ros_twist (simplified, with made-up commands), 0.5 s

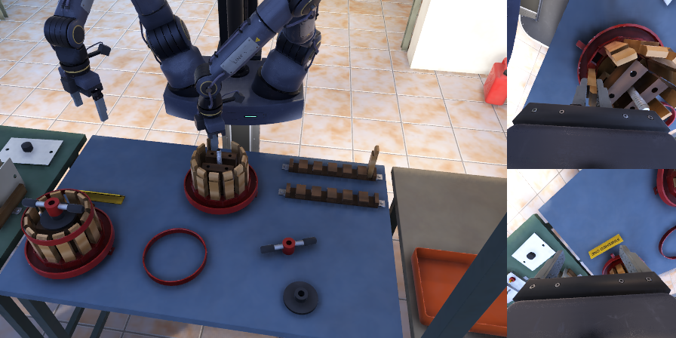R 342 -372 248, 0 0 -100, 56 83 0, 100. L 331 -42 122, 0 0 -100, 91 41 0, 15. Base. Camera 1242 119 931, -71 -3 -70, -5 100 0

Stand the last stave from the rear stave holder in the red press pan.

right_twist: {linear: {x: 0.000, y: 0.000, z: 0.000}, angular: {x: 0.00, y: 0.00, z: 0.00}}
right_gripper: {position: 0.100}
left_twist: {linear: {x: 0.001, y: 0.001, z: -0.017}, angular: {x: 0.00, y: 0.01, z: 0.00}}
left_gripper: {position: 0.000}
cmd_vel: {linear: {x: 0.000, y: 0.000}, angular: {z: 0.000}}
